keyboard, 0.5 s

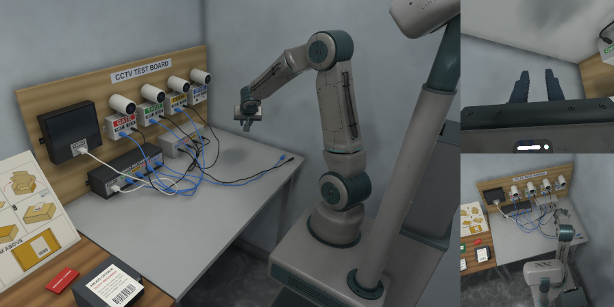R 83 551 1200, 0 75 66, -100 -1 0, 25. Base. Camera 717, 1 51 86, 100 -3 0

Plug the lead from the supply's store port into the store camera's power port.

> d88 f38 s15 k3 e20 j1
